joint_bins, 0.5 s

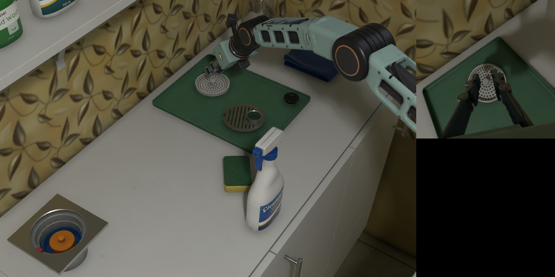R joints 14 73 -1 45 1 24 2, 854 -210 66, 59 -16 -79, -28 -96 -2, 27. Torso joints 427. Base. Camera -2 780 1078, 48 -53 -70, -75 -66 -1

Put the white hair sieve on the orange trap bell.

127 142 127 116 128 126 130 50 128 128 128 128
